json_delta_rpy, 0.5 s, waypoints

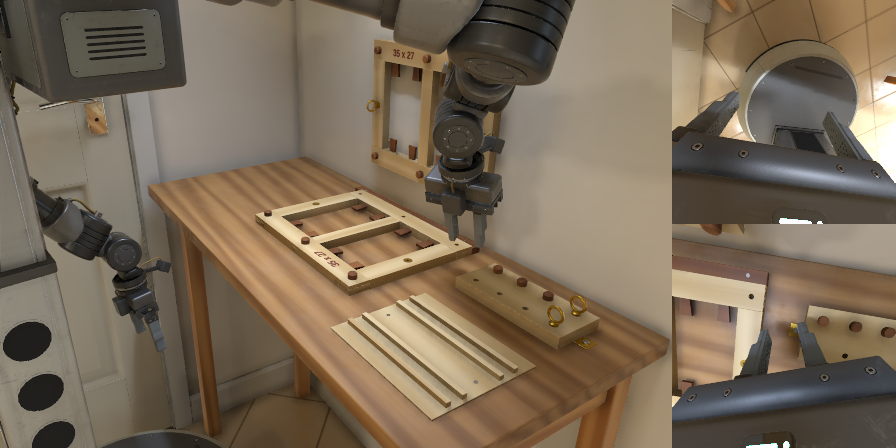R 510 -371 872, 30 6 -95, 26 -96 2, 35. L 139 172 540, 11 -15 -98, 0 -99 15, 110. Base. Camera -198 -891 1270, 58 71 -41, 77 -63 0

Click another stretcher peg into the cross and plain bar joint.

{"right": {"position": {"x": 19.4, "y": -56.2, "z": -2.3}, "rotation": {"roll": 2.1, "pitch": -1.8, "yaw": -21.8}}, "left": {"position": {"x": 0.0, "y": 0.1, "z": -0.1}}, "base": {"forward": -0.1, "left": 0.0, "turn_left": 0.0}}
